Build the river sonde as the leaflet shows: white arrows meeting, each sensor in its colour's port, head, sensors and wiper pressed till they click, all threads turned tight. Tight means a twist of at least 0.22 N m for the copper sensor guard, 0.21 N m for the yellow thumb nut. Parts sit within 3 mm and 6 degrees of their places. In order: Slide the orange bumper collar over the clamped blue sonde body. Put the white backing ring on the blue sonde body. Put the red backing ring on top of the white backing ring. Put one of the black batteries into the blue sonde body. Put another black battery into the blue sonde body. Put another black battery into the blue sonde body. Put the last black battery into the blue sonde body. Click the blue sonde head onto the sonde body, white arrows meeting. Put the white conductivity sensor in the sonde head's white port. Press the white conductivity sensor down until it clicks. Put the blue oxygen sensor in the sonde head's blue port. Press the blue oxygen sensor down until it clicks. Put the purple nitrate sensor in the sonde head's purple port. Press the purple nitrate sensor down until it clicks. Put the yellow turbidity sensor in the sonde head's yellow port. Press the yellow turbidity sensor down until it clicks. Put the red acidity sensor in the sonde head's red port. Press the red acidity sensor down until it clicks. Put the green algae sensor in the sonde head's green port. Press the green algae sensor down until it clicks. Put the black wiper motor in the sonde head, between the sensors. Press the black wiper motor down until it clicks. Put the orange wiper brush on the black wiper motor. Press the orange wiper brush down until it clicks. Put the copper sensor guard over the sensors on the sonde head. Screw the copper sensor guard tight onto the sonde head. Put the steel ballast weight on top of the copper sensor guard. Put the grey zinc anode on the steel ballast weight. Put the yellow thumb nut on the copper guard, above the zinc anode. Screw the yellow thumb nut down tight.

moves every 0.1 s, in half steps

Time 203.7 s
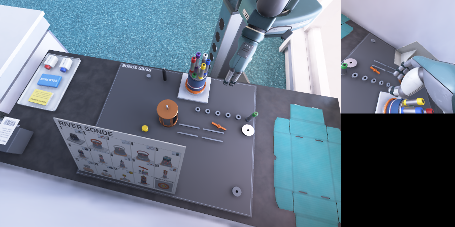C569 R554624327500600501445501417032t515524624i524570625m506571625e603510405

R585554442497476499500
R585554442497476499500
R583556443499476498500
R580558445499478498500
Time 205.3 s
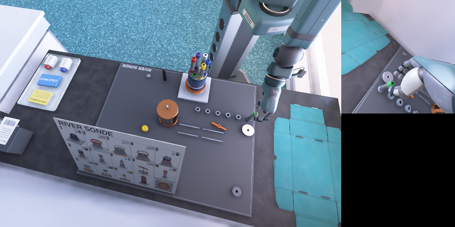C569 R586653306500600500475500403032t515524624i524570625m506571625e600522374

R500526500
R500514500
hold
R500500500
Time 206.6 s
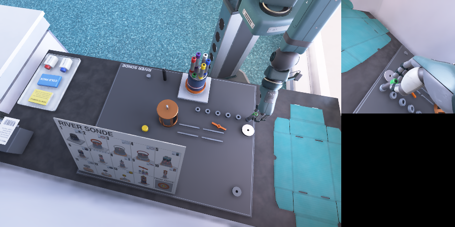C569 R586656305500600500475500403015t515532624i524562625m506561626e599524371

Rt500499500i500496500m500499499
Ri500496500m500500499
Ri500496500
Ri500495500
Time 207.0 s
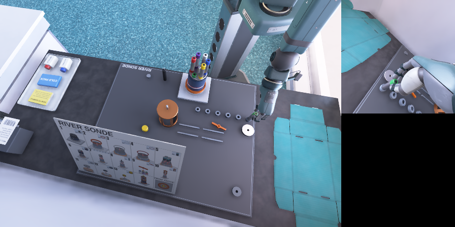C569 R586656305500600500475500403014t515530625i524558625m506560625e599524371

Rt500504500i500499500m500499500
Rt500509498i499499499m500497499
Rt501510498i499499499
Rt501510497i499496498m500496498
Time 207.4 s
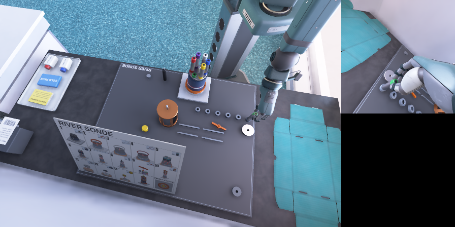C569 R586656305500600500475500403011t515533624i524558625m506559625e599524371

R500498500t501510497i499494498m500495498
R500484500t501511497
R498466501m500494498
R488450508500504500500
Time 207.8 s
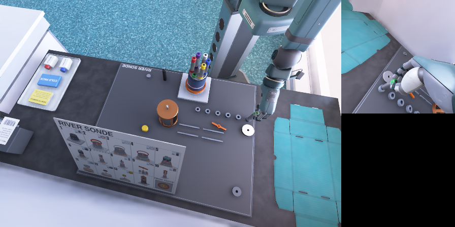C569 R586653306500600500474500403010t515533624i524557625m506559625e600522374

R476438514500506500500
R461430524500510500500
R444428532500516500500t501511496m499494497
R436430538502518499500
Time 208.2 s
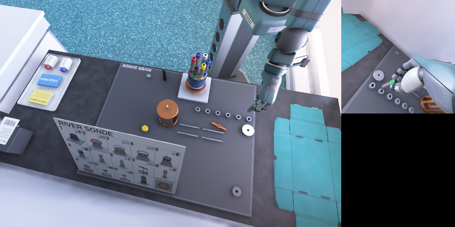C569 R578638310500600499467500406010t515533624i524557625m506559625e601515388

R431432541502520499500t501513496i499494498m499493497
R428432540500520500500t501515495i499493497m500493497
R428432540501520502500i498492497
R427432543501520502500
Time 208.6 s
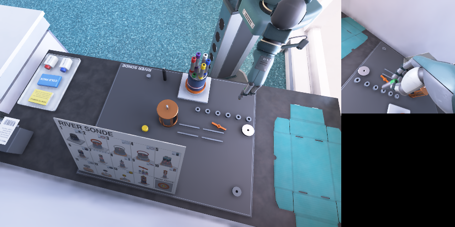C569 R564623319500600500453500412009t515534624i524557625m506559625e604510403

R427434543501520502500
R426436544502520499500
R424438545502522499500
R422438545501522502500
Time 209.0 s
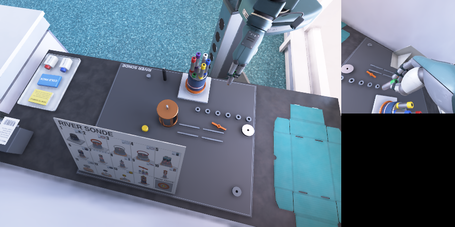C569 R549609328501600500440500420010t515534624i523557625m506559625e607509413

R420440546501522502500
R420446546501522502500
R419456549501522502500
R423474547503520501500
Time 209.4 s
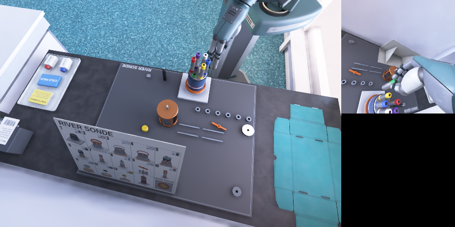C569 R533598337500600499428500431010t515534624i523557625m506559625e609509416

R429492542503518501500
R446510531501514502500
R462520523501508502500
R480514514501504502500t501513496i499494498
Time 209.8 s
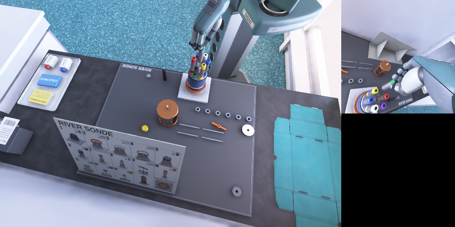C569 R522599344500600500421500439010t515534624i523557625m506559625e606509414

Rt501510497i499495498m500495497
R497502504
hold
hold
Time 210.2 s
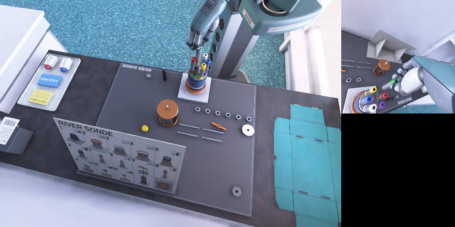C569 R521599344500600500421500439010t515533624i524557625m506559625e605509413

hold
R502514499
R502532499
R500548500
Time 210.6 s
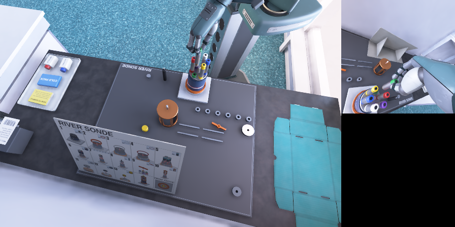C569 R521604344500600500421500439010t515533624i524557625m506559624e604509412

R500558500
R502556499
R502550499
R500538500
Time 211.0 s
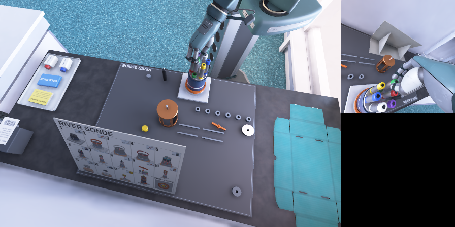C569 R521616344500600500421500439010t515533624i524557625m506559624e598510408

R500528500
R500522500
R500518500
R500512500
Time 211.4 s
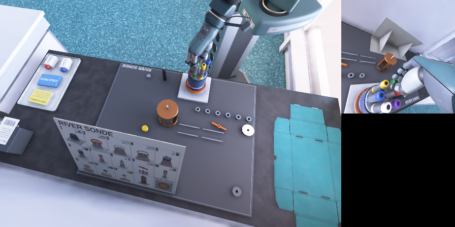C569 R521620344500600500421500439010t515533624i524557625m506559624e595511406

R501508502
R500504500
R500502500
hold
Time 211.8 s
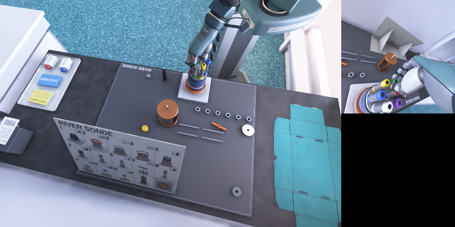C569 R521621344500600500421500439010t515533624i523557625m506559624e595511406

hold
R500498500t501507498i500496499m500496499
Rt500503500i500499500m500499500
R500496500t500499500i500501500m500501500
R500494500t500497500i499503500m500503500
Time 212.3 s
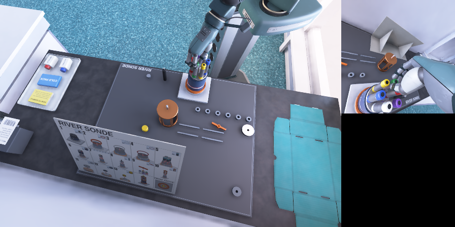C569 R521621344500600500421500439013t515532624i524558625m506560625e595511406

R500486500t500495500i500505500m500505500
R500478500t500495500i500508500m500506500
R502484499t500497500i500506500m500504500
hold
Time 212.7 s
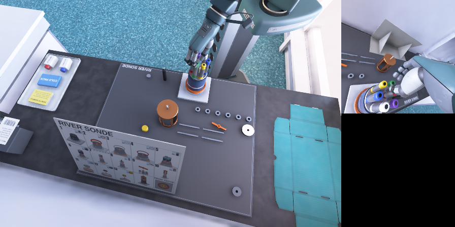C569 R521618344500600500421500439024t515527624i524566625m507566625e597511407

R500500500
hold
Rt500506500i500496500m500496500
R499500503
R498500505500502500500i500496500m500496500
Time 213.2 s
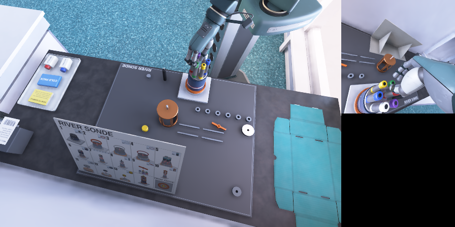C569 R521618345500600500421500439018t515531624i524563625m507564625e597511407

R497500504t500504500i500496500m500495500
Rt500504500i500496500
Rt500504500i500496500m500495500
Rt500504500i500495500m500495500
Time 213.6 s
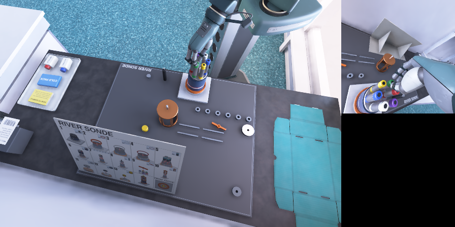C569 R521618345500600500420500440008t515536624i524559625m507559625e597511407

Rt500504500i500495500m500495500
R500502500t500504500i500495500m500495500
R500506500t500504500i500495500m500495500
R500510500t500502500i500498500m500499500
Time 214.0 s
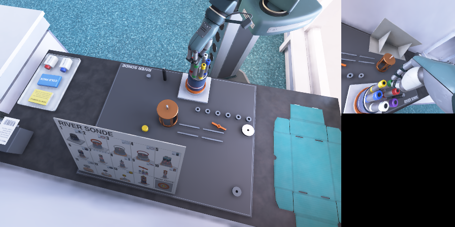C569 R521618345500600500420500440000t516540624i524553626m507553625e597511407

R500512500t500506498i499497499m500497499
R501514502t501512496i499494498m499495498
R501518502
R502522499t500507498i499496499m500498500
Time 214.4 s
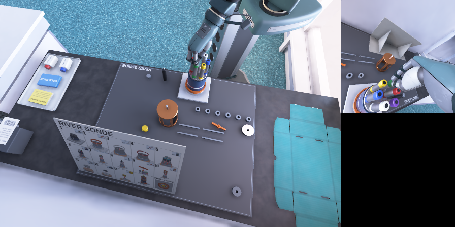C569 R521619345499600500420499440000t516542624i524553626m506549624e596511407

R502526499
R501528502m500499500
R501530502
R501528502
R501522502
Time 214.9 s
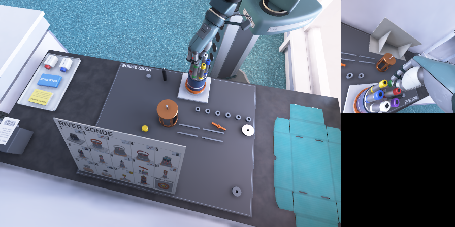C569 R521619345499600499420499440000t515542624i524553626m506549624e596511406

R501516502
R501508502
R501498502
R501490502
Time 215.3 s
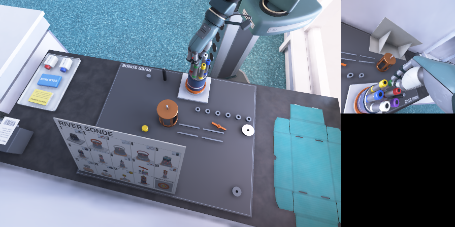C569 R521619345500600500420500440000t515542624i524553626m506550624e596511407

R501484502t501507498i499495498m500498499
R500488500
hold
Rt501508497i499496498m500497498
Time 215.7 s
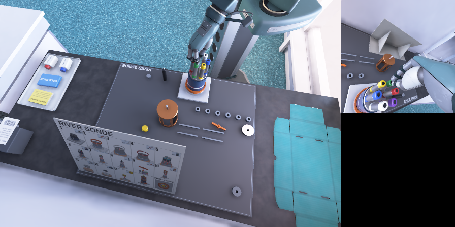C569 R521617345500600500420500440000t516543624i524551625m506550625e597511408

Rt501509496i499495498m500496498
R498496501
R493484504499504498500t500502499i500501500m500502500
R487472509496508497500t499489501i501511501m501513501
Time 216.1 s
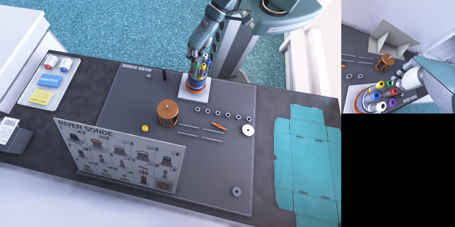C569 R520615346501600499419500441000t516543624i524552625m507551625e598510408

R473478518494516496500t499480501i501519501m500516501
R459492525493524495500t499480501i500516500m500518501
R452508529490526494500t500487500i499511499
R450516529491528496500
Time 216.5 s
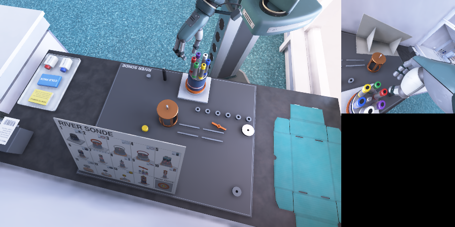C569 R511614350504600493410500457032t515523625i524570625m507570626e596511408

R452530533489528496500
R450544534489528496500
R449560532490526498500
R449568532488526499500
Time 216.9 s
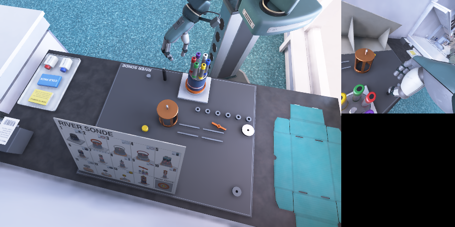C569 R501624356504599484403500476034t515523624i524571625m507571626e586514405

R450574534488526499500
R451576536488526499500
R455572531488524499500
R462566528491520500500
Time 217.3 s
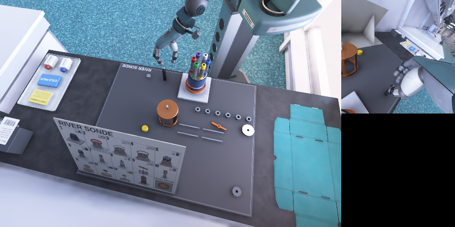C569 R491640362502597475400501494034t515522624i524571625m507571626e571521402

R472554521494514501500
R485542514496508502500
R493522508
hold
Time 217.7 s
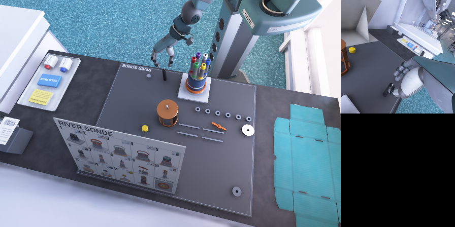C569 R488648364500596472400500500034t515522624i524571625m507571626e564526401

hold
hold
R500514500
R500530500
R499534498
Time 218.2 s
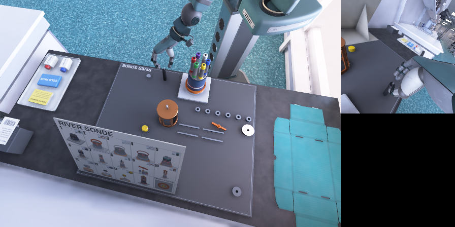C569 R488651365500596472400500499034t515522624i524571625m507571626e562527400

R499530498
R500524500
R500518500
R501510502
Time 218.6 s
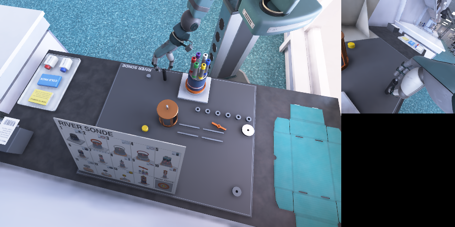C569 R487656364500596472400500499034t515522624i524571625m507571626e558531398

hold
hold
hold
Rt500505500i500496501m500494500
hold
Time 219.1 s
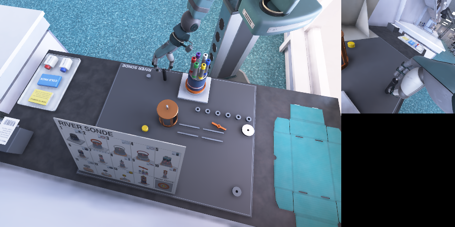C569 R487657365500596472400500499032t515523624i524570625m507570626e558531398

Rt500505500i500496500m500494499
Rt500504500i500494500m500494500
Rt500504500i500494500m500494500
Rt500504500i500495500
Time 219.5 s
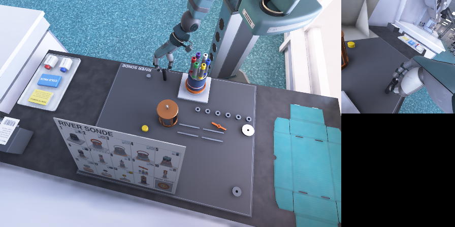C569 R488656365500596472400500499019t515529624i524564626m507562626e558531398

Rt500504500i500494500m500494500
Rt500504500i500494500m500494500
Rt500499500i500494500m500499500
Rt500505499i499498499m499497499
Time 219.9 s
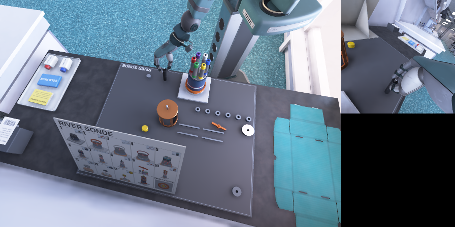C569 R487656365500596472400500499014t515530625i524558626m507558626e558531398

Rt501513496i499496498m499495497
Rt502519494i498494497m499492496
Rt502515496i499494498m500494497
Rt501514496i499493498m500493497
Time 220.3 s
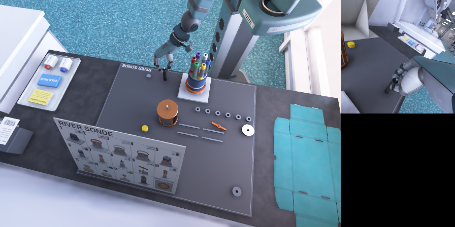C569 R487657365500596472400500499011t515532624i524559626m506558626e558531398

R500496500
R500480500
R502460499
R504438498
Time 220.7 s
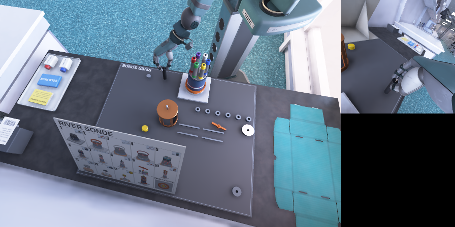C569 R488652365500596472400500499011t515532624i524559626m507558626e561528400

R505422497
R519410493500498500500
R536406487500494500500i498492497m499492496
R545404482500492500500t502515495
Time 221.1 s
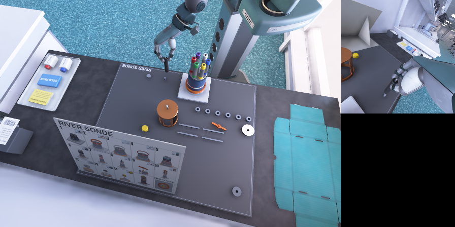C569 R492633363500596472400499497011t515532624i524559626m507558626e575518404

R547406481499492498500t502517495i498491497m499491496
R547408479499492498500t502519494m500490496
R549408478499492498500
R550408480502490499500i498490496
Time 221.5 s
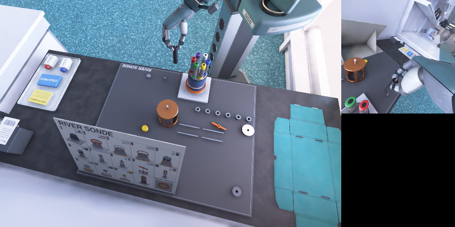C569 R502613359502596472400500492011t515533624i524559626m507558626e594511410

R552410479502490499500m499490495
R555424475499490498500
R560444472499488498500
R564470472500486500500
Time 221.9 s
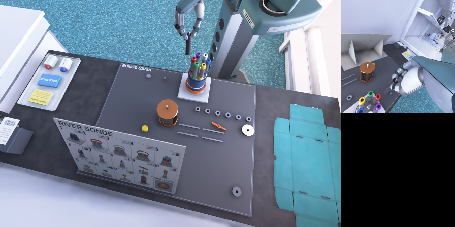C569 R514597355504596472401500484011t515532624i524558626m507558626e609509417

R564494472500486500500
R553512476499488498500
R534520483501492497500
R517514489
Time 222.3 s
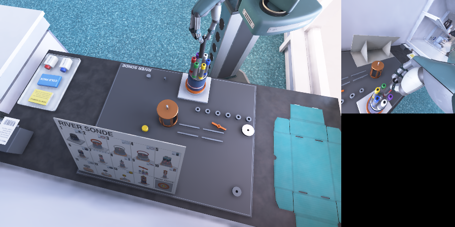C569 R525598351507596473403500476011t515532624i524558625m507558626e614509420

hold
hold
hold
R499510498502496504500
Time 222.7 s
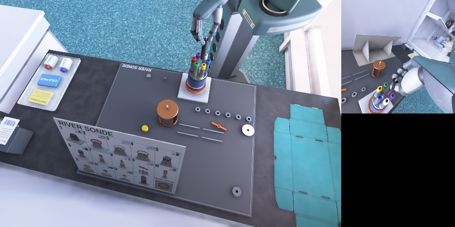C569 R525598351507596473403500475011t515532624i524558625m507558626e613509420

R499520498504492504500
R501530497504490504500
R501538497505490506500
R500538500
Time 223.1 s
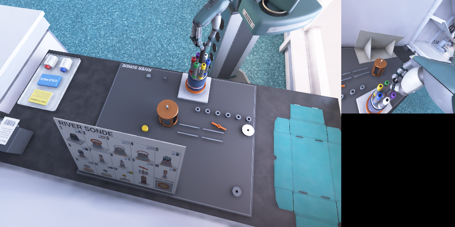C569 R525605350505597477405498469011t515532624i524558625m507558626e610509418

R500532500
R500526500
R500520500t503519494
R500512500
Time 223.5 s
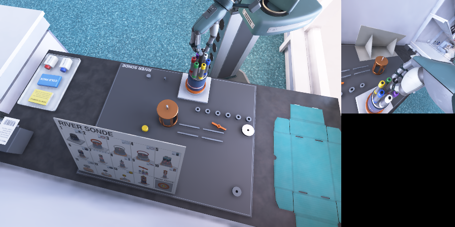C569 R525611350505597477405497468011t515532624i524558625m507558626e607509415

hold
Rt503516495i498492497m499491495
Rt503513496i498493498m499492496
R500500500
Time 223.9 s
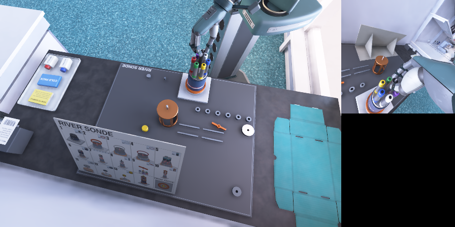C569 R525611350505597477405497468011t516532624i524559626m506558626e607509415

R501502502
R501506502t501513496m500493497
R501508502
R500510500
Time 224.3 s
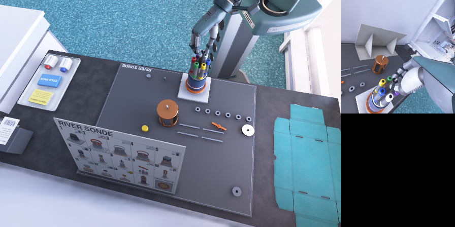C569 R525613350505597477405497468011t517532624i524559626m507558626e606509415

R500510500
R500512500
R500512500
R500510500
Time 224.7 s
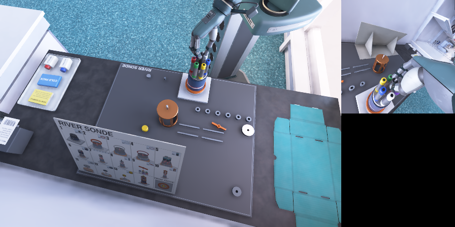C569 R525615350505597477405497468011t517532624i524559626m507558626e605509414

R500510500
R500510500t500513496
R500512500
R500512500
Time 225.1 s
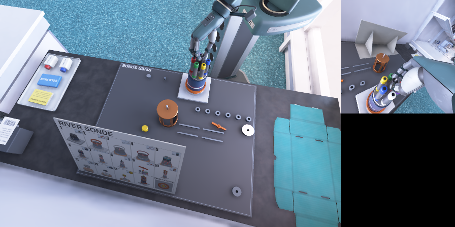C569 R525618350505597477405497468011t516532624i524559626m507558626e603509412

hold
hold
hold
Rt500507498i499496498m500496498
